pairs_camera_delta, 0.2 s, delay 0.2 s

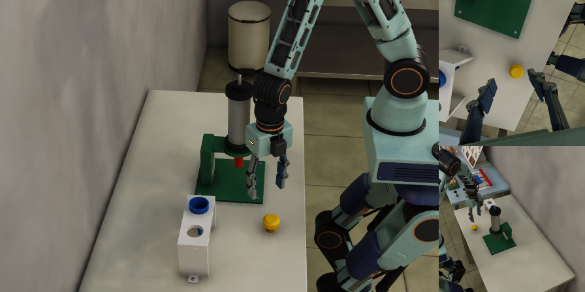R 116 97 1491, 1 79 61, 88 -30 37, 68. Base. Camera 1133, 0 -79 -61

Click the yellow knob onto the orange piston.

position x=+19 y=+52 z=+28 rotation rx=-0.5 ry=-12.9 rz=-10.1 | base forward=+0 left=+0 turn_left=+0.0
